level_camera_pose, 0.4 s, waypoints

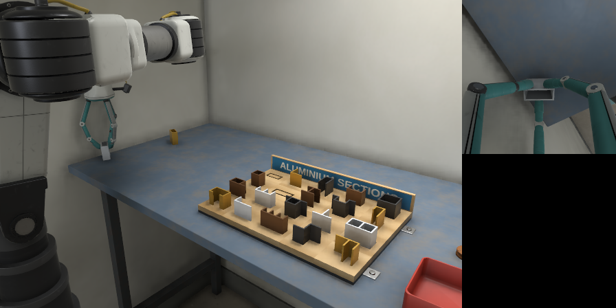R -393 372 1094, 0 100 0, -22 0 -98, 24, tips 0 -17 198, 14 7 197, -19 11 199. Base. Camera 1217, -1 35 94, 100 2 0
R402593523500600500478500402024t500500500i500500500m500500500 B500500500

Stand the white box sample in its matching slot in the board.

R409581519500600500481500402009t500503499i494500499m511494496
